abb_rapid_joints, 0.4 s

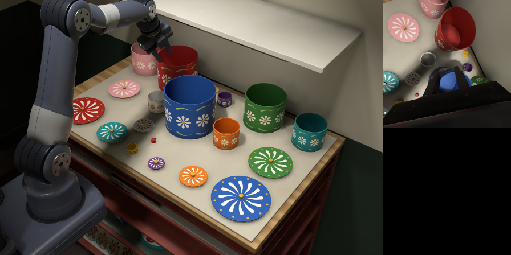R joints -10 34 71 -3 51 -64, 641 96 250, 42 3 -91, 88 -25 40, 36. Torso joints 540. Base. Camera -357 -823 1038, 60 48 -64, 62 -78 0
MoveAbsJ [-10.4,33.6,70.7,-3.5,51.1,-63.8], vmax, fine, tool0;
g_MoveTo 36.4;
Set_torso [540.1];
Set_base [0.0,0.0,0.0];

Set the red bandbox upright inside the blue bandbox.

MoveAbsJ [-15.2,42.9,64.6,-7.4,45.0,-71.7], vmax, fine, tool0;
Set_base [0.0,-0.1,0.0];
